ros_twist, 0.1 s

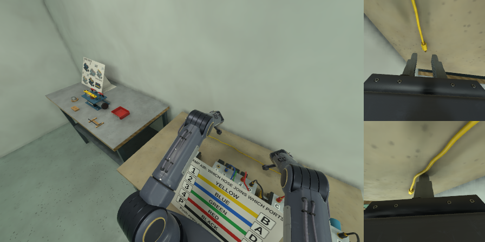R 715 -229 16, 35 -48 -80, 82 57 1, 0. L 702 349 82, 25 51 -82, -96 25 -14, 30. Base. Camera 43 49 795, 60 43 -68, 58 -81 0

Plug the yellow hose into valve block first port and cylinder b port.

right_twist: {linear: {x: -0.098, y: -0.011, z: 0.039}, angular: {x: 0.13, y: 0.08, z: -0.56}}
right_gripper: {position: 0.000}
left_twist: {linear: {x: 0.000, y: 0.000, z: 0.000}, angular: {x: 0.00, y: 0.00, z: 0.00}}
left_gripper: {position: 0.030}
cmd_vel: {linear: {x: 0.000, y: 0.000}, angular: {z: 0.00}}
